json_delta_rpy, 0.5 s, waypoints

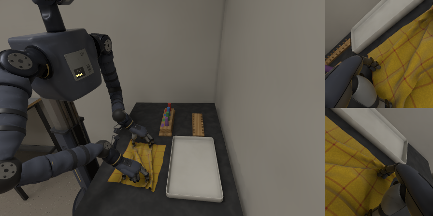R 388 -152 14, 1 0 -100, 98 20 1, 89, tips 15 -7 124, 24 95 126, 6 99 125, -10 40 66, -22 39 60. L 326 60 15, 1 0 -100, -98 -20 -1, 81, tips 15 1 125, 23 -93 126, 6 -97 125, -10 -40 65, -22 -39 59. Camera 714 -588 685, -31 81 -50, 95 32 -7

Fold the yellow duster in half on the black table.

{"right": {"position": {"x": -0.6, "y": -0.4, "z": -1.3}, "rotation": {"roll": 0.0, "pitch": 0.2, "yaw": 0.0}, "grip": 0.49, "thumb": {"thumb_x": 0.3, "thumb_y": 20.7, "thumb_z": 0.8}, "index": {"index_x": -0.9, "index_y": -10.3, "index_z": -0.4}, "middle": {"middle_x": 0.0, "middle_y": -11.8, "middle_z": -0.2}, "ring": {"ring_x": 0.1, "ring_y": 0.3, "ring_z": -5.0}, "little": {"little_x": 1.7, "little_y": 0.1, "little_z": -4.5}}, "left": {"position": {"x": 0.2, "y": 0.3, "z": -1.5}, "rotation": {"roll": 0.1, "pitch": 0.1, "yaw": 0.0}, "grip": 0.42, "thumb": {"thumb_x": 1.1, "thumb_y": -17.3, "thumb_z": -0.1}, "index": {"index_x": 0.0, "index_y": 10.6, "index_z": 0.0}, "middle": {"middle_x": 0.0, "middle_y": 14.0, "middle_z": -0.2}, "ring": {"ring_x": 0.1, "ring_y": 0.2, "ring_z": -5.8}, "little": {"little_x": 0.9, "little_y": -0.6, "little_z": -3.8}}}
